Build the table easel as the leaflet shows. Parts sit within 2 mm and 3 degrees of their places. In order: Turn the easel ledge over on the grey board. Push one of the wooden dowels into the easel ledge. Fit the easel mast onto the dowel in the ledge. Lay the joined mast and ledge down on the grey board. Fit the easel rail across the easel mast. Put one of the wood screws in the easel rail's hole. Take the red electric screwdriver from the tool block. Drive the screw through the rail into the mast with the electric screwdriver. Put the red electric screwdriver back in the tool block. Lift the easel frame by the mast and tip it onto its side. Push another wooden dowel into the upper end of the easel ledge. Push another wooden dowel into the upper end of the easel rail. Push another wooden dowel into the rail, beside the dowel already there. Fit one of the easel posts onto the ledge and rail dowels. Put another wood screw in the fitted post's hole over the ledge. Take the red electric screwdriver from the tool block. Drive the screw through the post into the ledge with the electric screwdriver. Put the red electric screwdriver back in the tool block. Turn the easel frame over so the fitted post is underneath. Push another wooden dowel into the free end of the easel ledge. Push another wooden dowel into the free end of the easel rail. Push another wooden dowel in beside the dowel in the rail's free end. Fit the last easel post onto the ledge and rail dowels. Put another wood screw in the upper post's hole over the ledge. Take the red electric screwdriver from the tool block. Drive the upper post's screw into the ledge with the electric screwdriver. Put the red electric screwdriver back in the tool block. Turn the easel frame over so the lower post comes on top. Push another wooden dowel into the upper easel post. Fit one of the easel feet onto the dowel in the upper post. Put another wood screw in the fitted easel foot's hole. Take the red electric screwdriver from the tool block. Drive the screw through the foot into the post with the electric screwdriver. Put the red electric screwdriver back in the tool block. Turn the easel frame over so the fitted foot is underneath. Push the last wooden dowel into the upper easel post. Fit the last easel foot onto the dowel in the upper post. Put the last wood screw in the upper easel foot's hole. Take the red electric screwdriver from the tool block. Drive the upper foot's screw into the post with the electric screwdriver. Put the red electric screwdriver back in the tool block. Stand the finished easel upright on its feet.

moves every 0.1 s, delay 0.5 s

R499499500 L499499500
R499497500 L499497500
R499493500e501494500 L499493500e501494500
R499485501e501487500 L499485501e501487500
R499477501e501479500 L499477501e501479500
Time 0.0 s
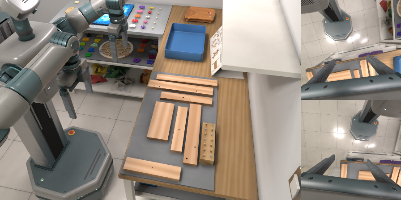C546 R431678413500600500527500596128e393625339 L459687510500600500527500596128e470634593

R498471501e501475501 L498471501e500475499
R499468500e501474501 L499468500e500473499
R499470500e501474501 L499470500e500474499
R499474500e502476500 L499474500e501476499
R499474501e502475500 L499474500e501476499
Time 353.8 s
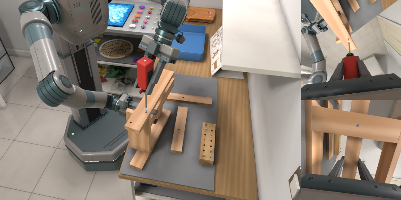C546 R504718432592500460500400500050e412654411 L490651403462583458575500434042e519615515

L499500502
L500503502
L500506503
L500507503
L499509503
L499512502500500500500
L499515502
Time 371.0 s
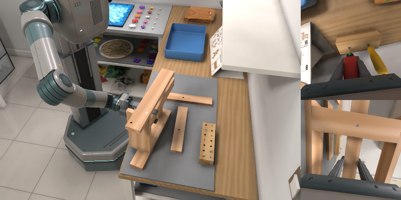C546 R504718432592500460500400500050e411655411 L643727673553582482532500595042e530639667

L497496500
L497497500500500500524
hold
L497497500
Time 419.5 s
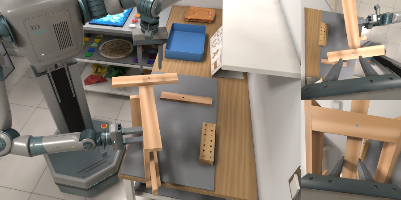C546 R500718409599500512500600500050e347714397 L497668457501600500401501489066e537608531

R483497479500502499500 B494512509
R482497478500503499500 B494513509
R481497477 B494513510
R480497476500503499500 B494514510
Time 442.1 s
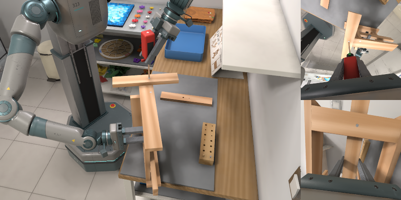C546 R500718409599500512500600500050e355685413 L491653451449583475543499410042e544613549

hold
hold
L499496502500501500500
L501477505500500500500
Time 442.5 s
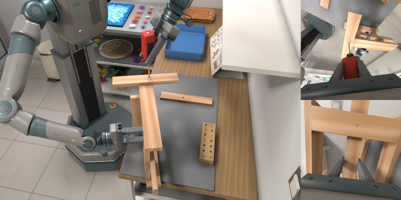C546 R500718409599500512500600500050e355685413 L491654451449583475543499410042e544613549

L511466517501495500500
L523462533501490499500
L534477549501486499500
L539492557500486500500
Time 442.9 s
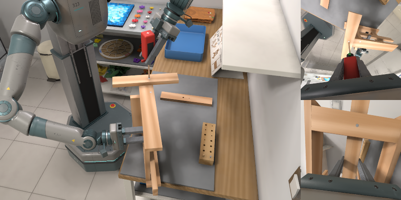C546 R500718409599500512500600500050e355685413 L491654451450583475544499410042e544613549

L540504559501487500500
L538509559501487500500
L536511559501487500500
L535513560501487500500
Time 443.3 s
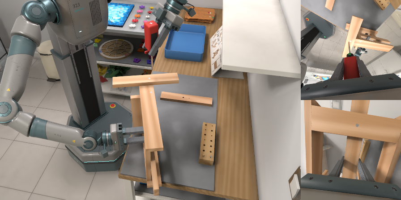C546 R500718409599500513500600500050e355685413 L497644459453583471552500415042e547607560

L534514561501488500500
L533515560501488500500
L533515560501487499500
L532516560501487499500
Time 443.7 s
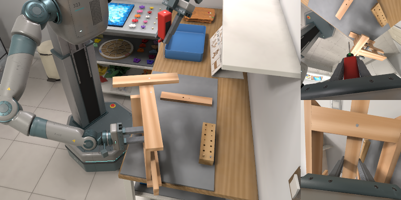C546 R500718409599500513500600500050e355685413 L511647479458583464565500424042e553609585

L531516561501486499500
L531517561501486500500
L531517561500486500500
L530518561500487500500
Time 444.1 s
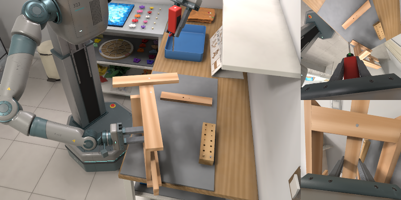C546 R500718409599500513500600500050e355685413 L522652499464584458576500435042e554615610

L530518561500486499500
L530518561501486499500
L530518561501485499500
L530517561501485499500
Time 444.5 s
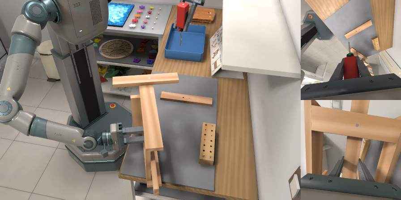C546 R500718409599500513500600500050e355685413 L533658520472584453586500449042e548621634

L530517561500485500500
L530517561500485500500
L531518561500485499500
Re502501500 L531518561500485499500e463513535
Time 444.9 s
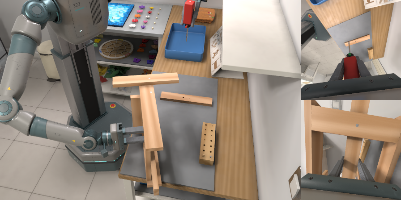C546 R500718409599500513500600500050e355685413 L544665541481584449593500464042e537628656

L531517561500484499500
L532517560500484499500
L532517560500484499500
L533517560500484499500e471507520
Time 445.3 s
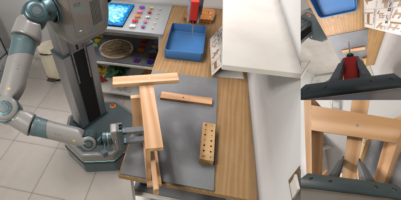C546 R500718409599500513500600500050e355685413 L555672562490584446598500482042e523633673

L534516560500483500500e475508516
L535516560500483500500e477508514
L536516559500482499500e482506510
L537516559500482499500e484503509
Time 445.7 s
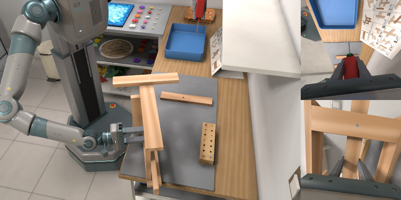C546 R500718409599500513500600500050e355685413 L566679583501584445600499501042e510637683

L538516558501482499500e489502506
L539515557500482499500e494502503
L541514556500482499500e498500501
L542514556500482499500e504500498
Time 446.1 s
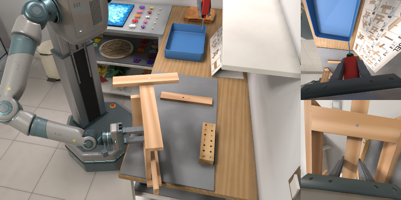C546 R500718409599500513500600500050e355685413 L578685603512583446598499521042e501639689

L544513555500481499500e508499496
L545512553500481499500e514498493
L547512552500480499500e516498491
L549512551500480499500e523496487
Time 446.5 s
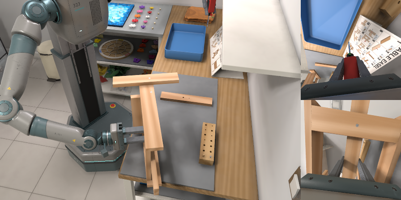C546 R500718409599500513500600500050e356685413 L592691623523583450591499541042e497640691

L551511549500479499500e529498483
L553510547500479499500
L554510545500478499500
L555510542500477499500
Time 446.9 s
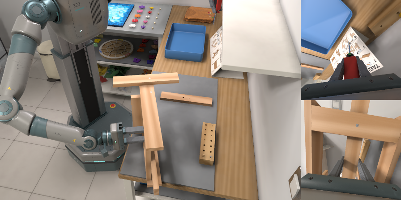C546 R500718410599500513500600500050e355685413 L608696642534583455580499560042e501640689

L552509536500477499500
L546509530500478499500
L534508520501481499500
L521507512501486499500
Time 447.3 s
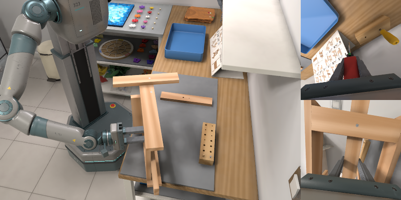C546 R500718410599500513500600500050e356685413 L625702660544583464563500578042e511639683

L509504505500491499500
hold
L499498499500499500500
hold
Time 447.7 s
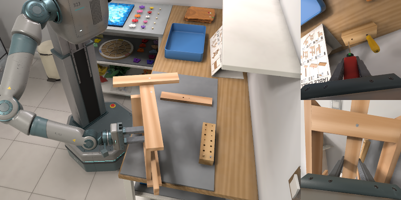C546 R500718410599500513500600500050e355685413 L642706671551582476541501591042e524636672

hold
hold
L498497500
hold
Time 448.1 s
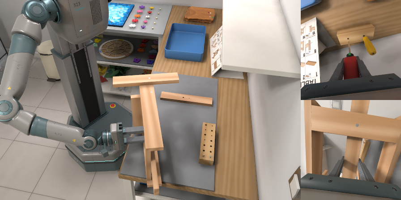C546 R500718410599500513500600500050e355685413 L644708673554582481534500594042e526636670

hold
hold
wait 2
L497497498
L496497497
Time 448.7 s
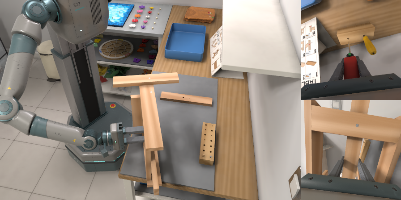C546 R500718410599500513500600500050e355685413 L645708673553582481534500594042e526636670

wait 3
L496507502
L494518503500499500500
L494528503
L495531501
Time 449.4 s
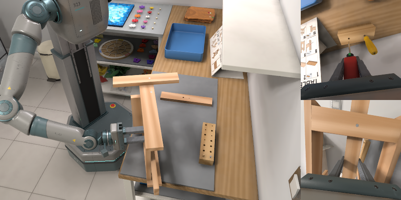C546 R500718410599500513500600500050e355685413 L644708672553582481534500594042e525636670

L497531500
L498530499
L497525500
L497520500
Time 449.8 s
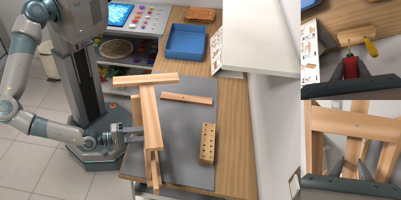C546 R500718410599500513500600500050e355685413 L643713672553582481534500594042e526637670

L497511500
hold
hold
hold
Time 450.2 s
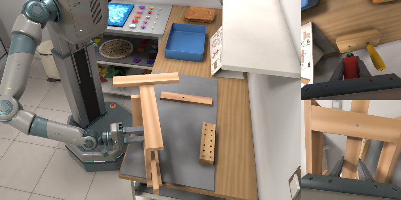C546 R500718410599500513500600500050e355685413 L643725673553582481534500594042e529639666

L498497499499500500524
hold
L497496500
L496495502
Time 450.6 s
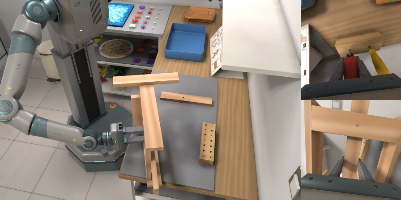C546 R500718410599500513500600500050e355685413 L643728673553583481533500594042e531640665

L492489503
L487482505
L481472506
L476465509
L471455510
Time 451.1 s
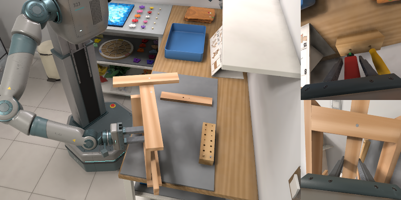C546 R500718410599500513500600500050e355685413 L643728672553582481533500594066e531640665

L467450511501502499500
L466452506505511494500e452496536
L468461498510521489500e454501531
L471473487513529485500
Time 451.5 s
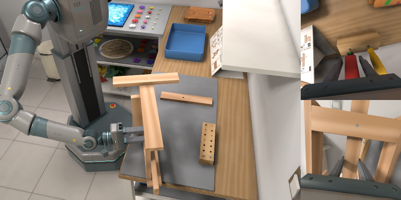C546 R500718410599500513500600500050e355685413 L639722674553583481533500594066e522637674

L473482479513533484500
L473489473513534485500
L473493470512534486500e474513512
L472496468512535487500e479515509
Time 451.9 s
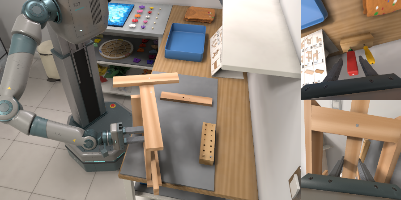C546 R500718409599500512500600500050e355685413 L628706677555581480539496592066e506635686

L472498467511535488500e484518506
L471500466511536489500e490517503
L471500465511536489500e492516502
L471502465511537490500e496513500
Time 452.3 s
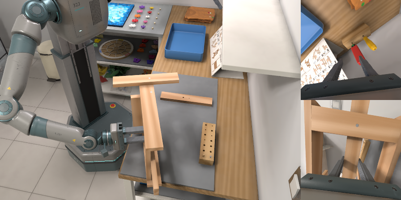C546 R500718410599500512500600500050e355685413 L619700669560575471568472568066e494638693

L470503465510537491500e501512498
L471503466509537491500e507510496
L470504467509537492500e510507495
L470505468508538492500e513504494
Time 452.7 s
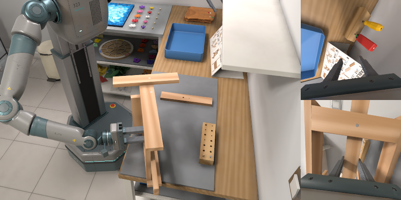C546 R500718410599500512500600500050e356685413 L610700658555572457583454531066e488644694

L470504468508538493500e515501493
L470505469508538493500e517500492
L470505470507538493500e519498491
L471506471507538493500e521496490
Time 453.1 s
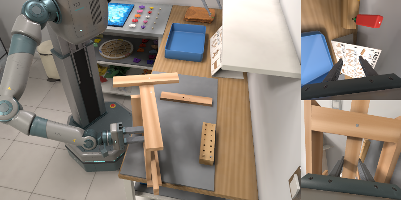C546 R500718410599500513500600500050e356685413 L601702646542573445582444487066e489647694

L471506473506538494500e525494488
L472507473506538494500e525494487
L472507475505538494500
L473507475505538494500
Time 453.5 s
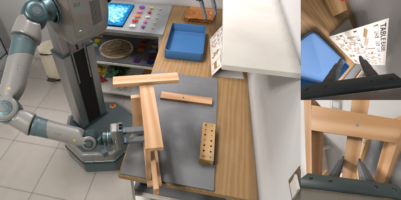C546 R500718410599500513500600500050e356685413 L591704634521576438562441448066e494648692

L473507476504538494500
L474507477504539494500
L475507478504539493500
L476507478503538493500
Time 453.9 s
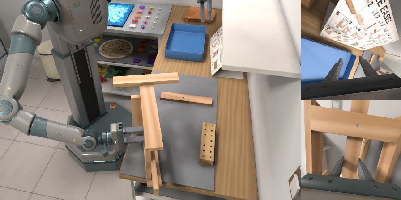C546 R500718410599500513500600500050e355685413 L582707624499580440527442423066e502646688

L476508479502538493500
L478509479502538493500
L479509480502538492500
L480509480501538491500
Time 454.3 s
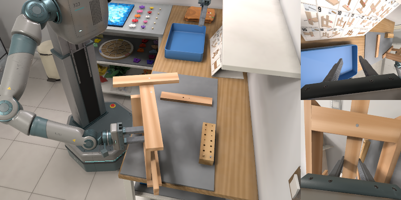C546 R500718410599500512500600500050e355685413 L573710616479584449485446417066e511642683

L481508480500538491500
L481508480500538491500
L482509479500537490500
L483509479499537489500
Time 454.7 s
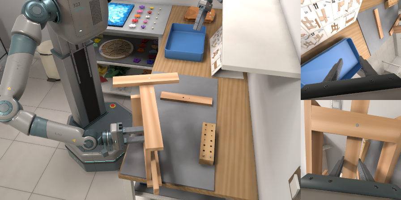C546 R500718409599500512500600500050e355685413 L566713608467588465445452432066e519638677

L484509479499537489500
L485509479498537488500
L485510478498536488500
Re501500500 L485510477497536487500e513494485
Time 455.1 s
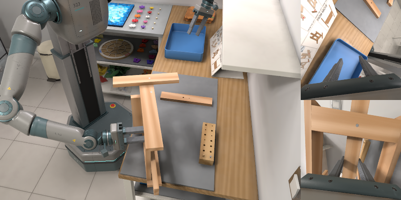C546 R500718409599500513500600500050e355685413 L560717601464592482415460464066e525636671

L485509476497536486500
L485507475497534486500
L484507475497532486500
L485506477496527488500
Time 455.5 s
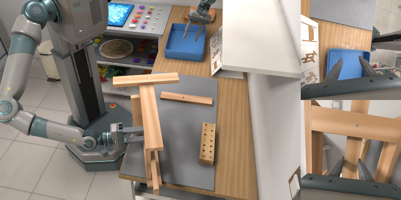C546 R500718409599500512500600500050e355685413 L555720594473596496404473506066e529635666

L486504480496522490500
L490502487497513494500
L495500493499506497500
hold
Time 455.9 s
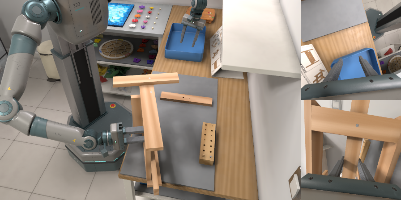C546 R500718409599500512500600500050e355685413 L550724585488599502412489546066e533633661

hold
hold
hold
hold
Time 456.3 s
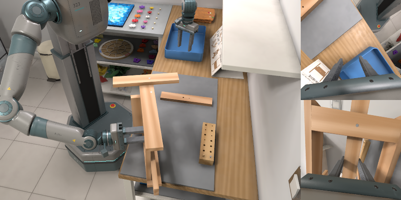C546 R500718409599500512500600500050e355685413 L547726578500600500425500567066e535633659

L499500502
L500500503
hold
hold
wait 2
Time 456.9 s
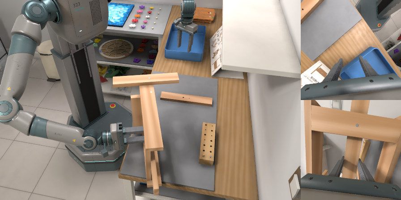C546 R500718409599500512500600500050e355685413 L547726578500600500426500567066e535633659

R500497503
R501497505 B502499498
R502497508500499499500 B504498496
R503497511 B505497495
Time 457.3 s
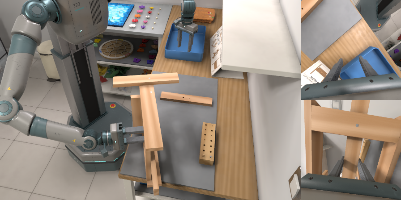C546 R500718409599500512500600500050e355685413 L547726578500600500426500567066e535633659

R504497512500498499500 B506497494
R505497516500498499500 B507496492
R506497519500498499500 B509496491
R507497521500497500500 B510495490
R508497523500497499500 B511494489
R509497525500497499500 B511493487
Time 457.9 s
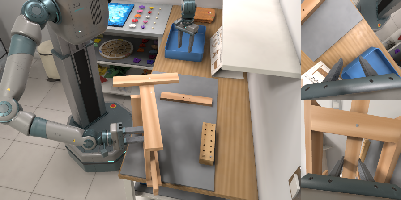C546 R500718409599500512500600500050e355687412 L548726575500600500426500568066e537633655

R509497528500497499500 B512493487
R510497529500496499500 B513493486
R510497531500496500500 B514493485
R511497532500496500500 B515492484
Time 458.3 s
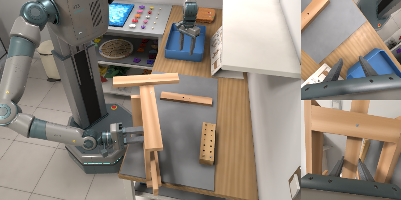C546 R500718409599500512500600500050e354689410 L550726567500600500428500570066e541633647

R511497534500496499500 B515492484
R511497534500496499500 B515492484
R512497534500496499500 B515492484
R512497535500495500500 B516492484
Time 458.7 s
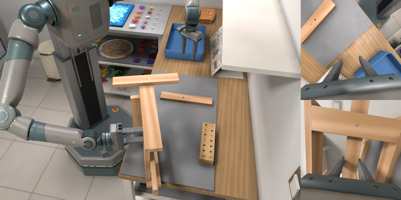C546 R500718409599500512500600500050e352692408 L551726556500600500431500572066e547633635

R512497534500495500500 B515492484
R512497534500495499500 B515492484
R511497533500496499500 B514492485
R510497532500496499500 B514492486
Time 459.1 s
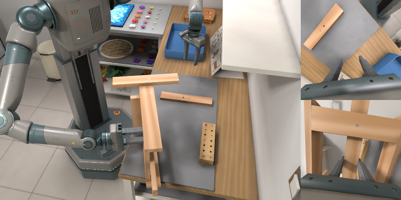C546 R500718408599500512500600500050e350696405 L553726541500600500435500576066e552633621

R510497531500496499500 B513493486
R509497530500496499500 B513493487
R509497528 B512494487
R508497526500497500500 B511494489
